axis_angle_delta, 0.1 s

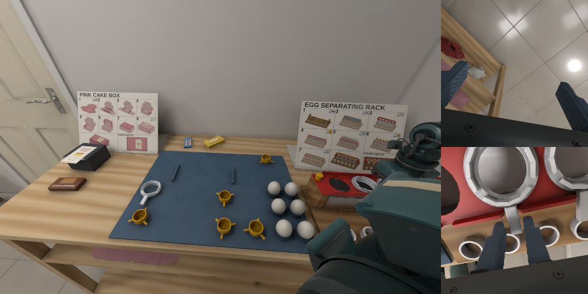R 123 -607 116, -1 1 -100, -57 -82 -1, 23. L 314 474 208, 0 0 -100, 0 100 0, 110. Base. Head -31 35. Camera 105 -45 511, 70 -41 -58, -51 -86 0

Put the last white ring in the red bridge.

right position: 1.8 2.3 2.1; rotation: 0.13 0.96 0.23 0.1; gripper: 3.0
left position: 0.0 0.0 0.0
